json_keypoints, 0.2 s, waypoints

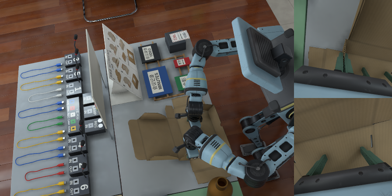R 532 5 796, 7 0 -100, 3 -100 0, 104. L 595 175 848, 11 1 -99, 2 -100 -1, 2. Base. Camera 773 825 2407, -2 -56 -83, -98 18 -10
{"right": {"points": [523.6, 4.8, 915.3, 530.7, 67.3, 795.6, 534.2, -57.0, 795.5]}, "left": {"points": [582.5, 174.4, 967.5, 595.7, 164.1, 848.2, 595.3, 186.5, 848.3]}, "base": [0.0, 0.0, 0.000]}

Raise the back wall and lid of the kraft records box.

{"right": {"points": [525.0, 3.8, 901.0, 533.9, 66.0, 781.3, 535.4, -58.4, 781.4]}, "left": {"points": [566.6, 173.8, 962.0, 579.8, 164.7, 842.7, 579.4, 184.7, 842.8]}, "base": [-0.1, -0.1, 0.000]}
